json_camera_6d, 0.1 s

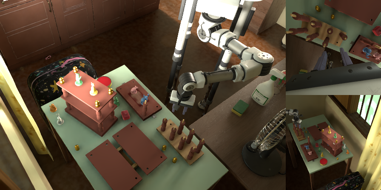R 181 78 1307, -6 61 79, -96 -24 11, 42. Base. Camera 1276, 5 -61 -79
{"arm": {"position": [0.181, 0.078, 1.307], "rotation": [-0.262, 0.756, -0.600, -0.963, -0.243, 0.114], "gripper": 0.042}, "base": [0.000, 0.000, 0.000]}

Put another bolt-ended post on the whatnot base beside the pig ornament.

{"arm": {"position": [0.207, 0.113, 1.325], "rotation": [0.031, 0.793, -0.609, -0.998, -0.013, -0.067], "gripper": 0.042}, "base": [0.000, 0.000, 0.000]}
